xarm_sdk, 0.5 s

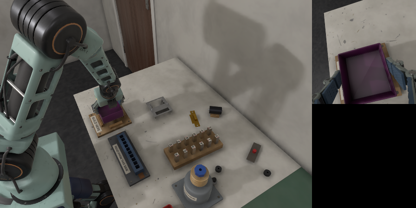R 304 299 89, -8 49 -87, 99 10 -3, 96. Base. Camera 275 -428 779, 23 66 -71, 92 -39 -6
arm.set_servo_cartesian([304.4, 298.6, 88.6, -177.9, -29.5, 94.4])
arm.set_gripper_position(594)
base.move(0.0, 0.0, 0.0)

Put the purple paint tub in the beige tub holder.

arm.set_servo_cartesian([305.8, 301.8, 73.7, -179.3, -29.3, 94.9])
arm.set_gripper_position(571)
base.move(-0.1, -0.2, 0.0)
